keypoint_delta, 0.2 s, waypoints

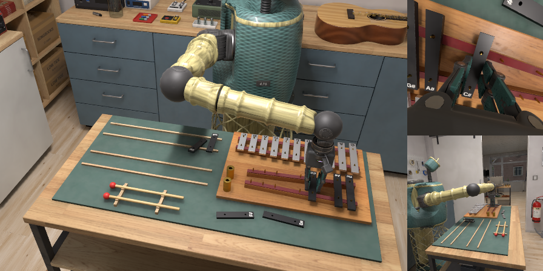R 364 909 926, 0 100 0, -97 0 24, 24. Base. Camera 977, 0 61 79, 100 -1 0

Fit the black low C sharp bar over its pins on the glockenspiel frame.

R500501500514500496485500503
